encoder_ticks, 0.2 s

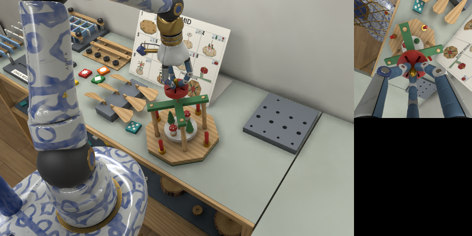R joints -38 23 -39 109 18 54 -10, 477 45 252, 0 1 -100, 100 1 0, 10, tips 0 -13 146, 11 6 146, -12 7 146. Torso joints 566. Base. Camera -89 -444 879, 52 46 -72, 60 -80 -8
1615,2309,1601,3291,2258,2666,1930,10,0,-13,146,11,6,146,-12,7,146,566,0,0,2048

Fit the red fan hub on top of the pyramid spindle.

1620,2317,1607,3300,2266,2650,1921,0,0,-1,140,-3,-3,138,2,-2,138,566,0,0,2048
